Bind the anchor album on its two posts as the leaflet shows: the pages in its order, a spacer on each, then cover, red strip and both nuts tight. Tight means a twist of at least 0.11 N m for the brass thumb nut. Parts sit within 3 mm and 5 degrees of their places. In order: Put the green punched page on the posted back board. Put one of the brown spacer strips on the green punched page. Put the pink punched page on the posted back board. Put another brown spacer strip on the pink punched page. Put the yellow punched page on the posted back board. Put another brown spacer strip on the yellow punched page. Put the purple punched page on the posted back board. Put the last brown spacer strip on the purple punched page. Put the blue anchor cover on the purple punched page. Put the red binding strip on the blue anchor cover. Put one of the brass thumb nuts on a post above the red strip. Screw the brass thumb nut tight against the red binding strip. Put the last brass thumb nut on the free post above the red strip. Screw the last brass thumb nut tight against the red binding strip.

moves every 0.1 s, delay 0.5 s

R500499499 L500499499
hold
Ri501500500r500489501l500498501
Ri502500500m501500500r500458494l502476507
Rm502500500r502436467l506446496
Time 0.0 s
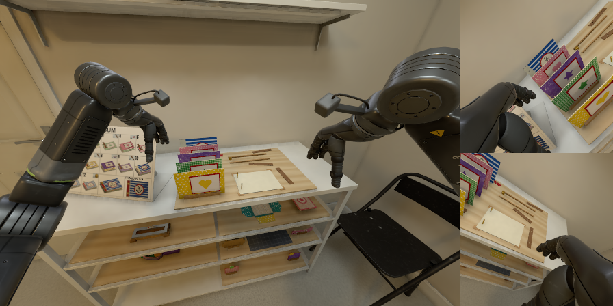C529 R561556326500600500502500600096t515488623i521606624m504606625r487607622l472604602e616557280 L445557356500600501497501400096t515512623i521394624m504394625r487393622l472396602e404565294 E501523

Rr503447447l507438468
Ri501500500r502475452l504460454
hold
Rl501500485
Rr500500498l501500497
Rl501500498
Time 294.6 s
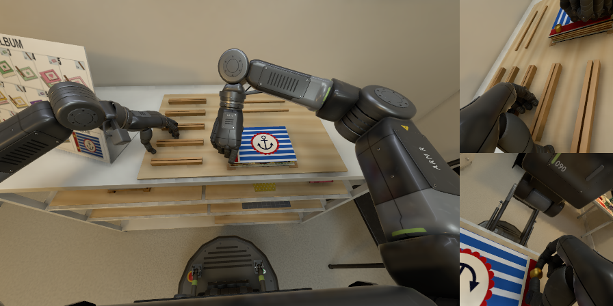C555 R505594312500600500483500401005t518532606i518560608m507545562r490542556l478542551e576553308 L451596325501600501431501427068t516495624i521412625m505411625r487411622l473408608e375564259 E497547

R502499501501549500500e542496483
R502499500501550501500
R502499500501551501500
R502499500500550501500e532485481
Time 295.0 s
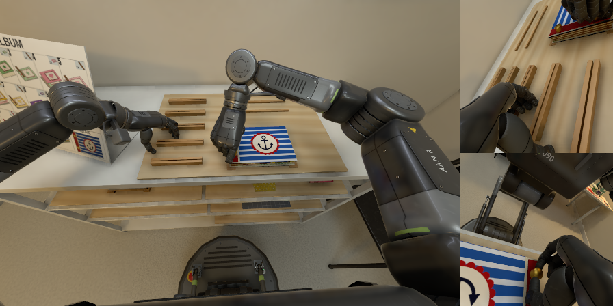C555 R505594313500600500462500408005t518532606i518560608m507545562r490542556l478542551e581553307 L451596325501600501431501427068t516495624i521412625m505411625r487411622l473408608e375564259 E497547

R502499499500547500500
R502499499500545500500
R502500499500543500500
R502500499501543500500e499495500
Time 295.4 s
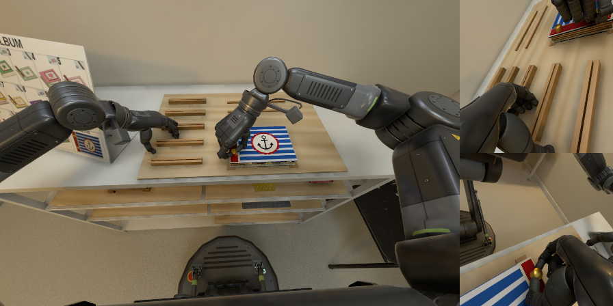C555 R506594313501600501413501451005t517532606i518560608m507545562r490542556l478542551e597552300 L451596325501600501431501427068t516495624i521412625m505411625r487411622l473408608e375564259 E497547

R502500498501545500500
R502500498500547500500
R501500498500549500500
R501500498500550499500e459491522
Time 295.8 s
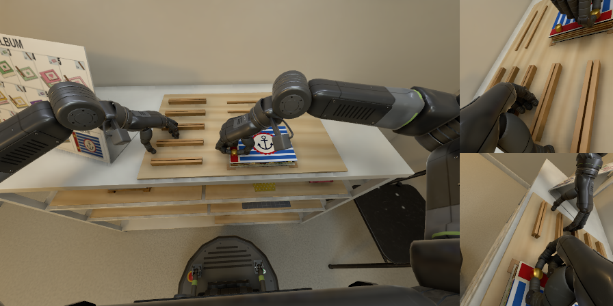C555 R507594313501600500401501517005t517532606i518560608m507545562r490542556l478542551e606545294 L451596325501600501431501427068t516495624i521412625m505411625r487411622l473408608e375564259 E497547

R501500498501552499500
R501500498500552499500e446487521
R500500498500552499500e442469515
R500499498500545498500t501504499i501494497e449456507
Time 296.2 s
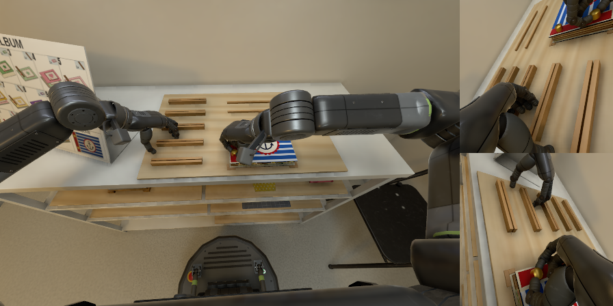C555 R508594312500600500430500572005t517532606i518560608m507545562r490542556l478542551e604544296 L451596325501600501431501427068t516495624i521412625m505411625r487411622l473408608e375564259 E497547

R500499499500527498500t500501500i500498500e466465500
R501499499500503499500t500499500i500501500e493482497
R501499500500474499500t500498500i500502500e522492493
R501499501500453499500t500498499i500502499
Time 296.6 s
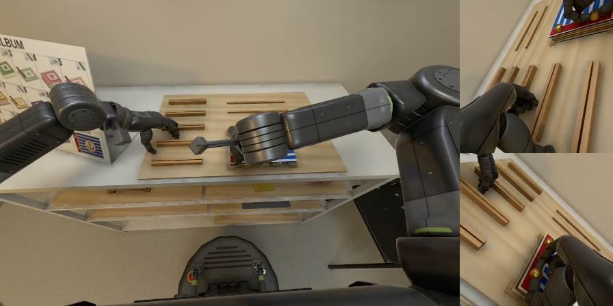C555 R508594311499600500495500600005t517532606i518560608m507545562r490542556l478542551e586541305 L451596325501600501431501427068t516495624i521412625m505411625r487411622l473408608e375564259 E497547

R501498502500443500500t500497500i500502500e558504481
R500499501500442500500t499493500i499507500m500499503r500499502l500499501
R500499500500446500500t500493501m500498507r500497503l500500503
R500500500500451500500t500497500m500499508r500498506l500499504
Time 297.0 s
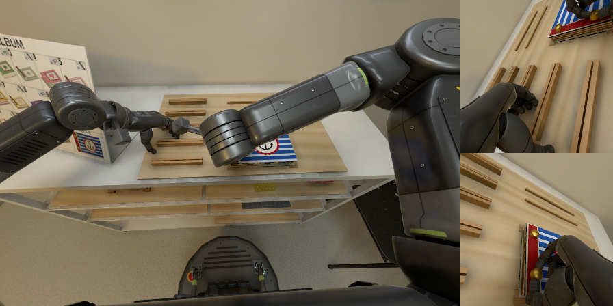C555 R508594311500600500533500594006t517532607i518560608m507545562r490542556l478542551e574527306 L451596325501600501431501427068t516495624i521411625m505411625r487411622l473408608e375564259 E497547

R500499501500455501500m500499507r500499504l501497504
R500499501500458501500m499500505r500500503l501498505
R500499500500460501500r500500502
R499499500500461501500m500501502r500500502
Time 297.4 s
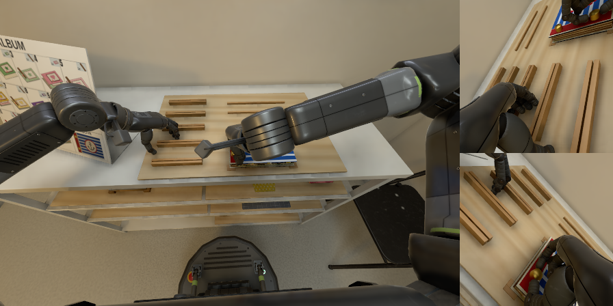C555 R508594312501600500463500593012t517528607i518564608m507545563r490542556l478542551e593529300 L451597325501600501431501427068t516495624i521412625m505411625r487411622l473408608e375564259 E497547

R499499500500461501500r500500502l500500502e498523506
R499499500500460500500r500500502
R499500499500456500500r500500502
R499498499500451500500r500500502
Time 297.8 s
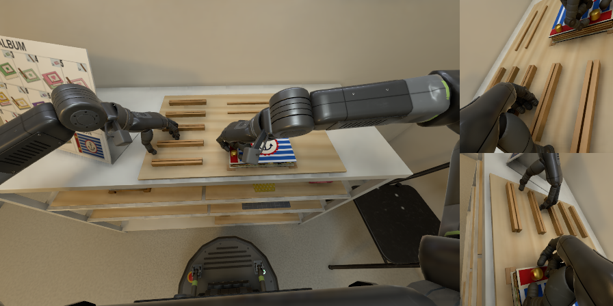C555 R508594313501600500414501551016t517525607i517569608m507543572r490540562l479539556e605533294 L451597325501600501431501427068t515495624i521412625m505411625r487411622l473408608e375564259 E497547

R499500498500447500500
R499499498500443500500e458512522
R499500498500442500500
R499500498500441500500e449502518
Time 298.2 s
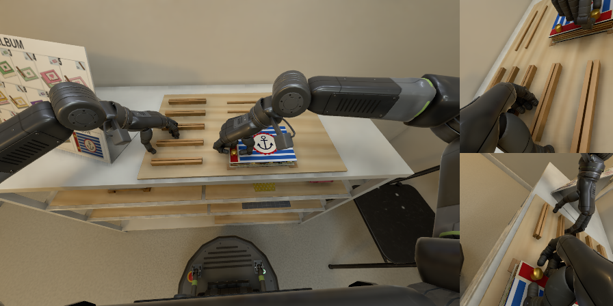C555 R507593313500600500400500499017t517525607i517569608m507544574r490540564l478539559e605540295 L451596325501600501431501427068t515495624i520412625m505411625r487411622l473408608e375564259 E497547

R500500498500454499500
R500499499500476499500
hold
R502499500501499499500
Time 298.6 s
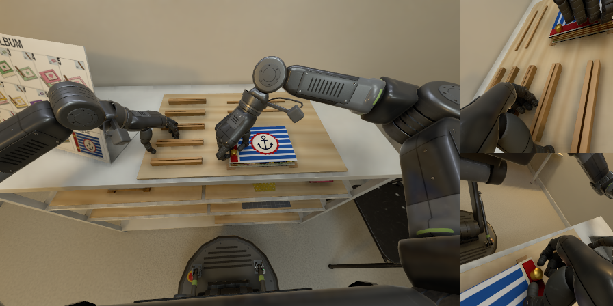C555 R506593313500600501427500432017t517525607i517569608m507544574r490540566l478539560e592547302 L451596325501600501431501427068t515495624i521412625m505411625r487411622l473408608e375564259 E497547

R501499499
Rt500503500i500497500
Rt500508500i501491500
R501500500t500505499i500498499
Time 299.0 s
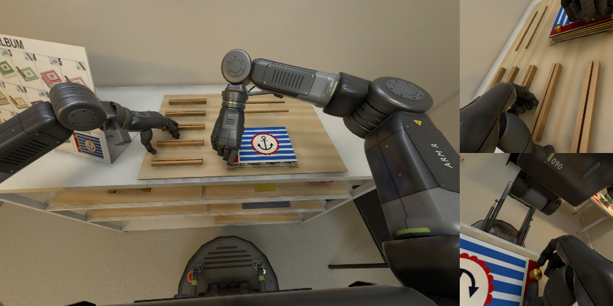C555 R505594312499600499480499402017t517525607i517569608m507544574r490540566l478539560e578548308 L451596325501600501431501427068t516495624i521411625m505411625r487411622l473408608e375564259 E497547

Rt501505498i501495498m500500499r500501498l501500498
Rt500496500i501496500m499500500r500501500l501500500
Rt500499499i501496499
Rt500504498i501494497m500500498r500500498l500500498
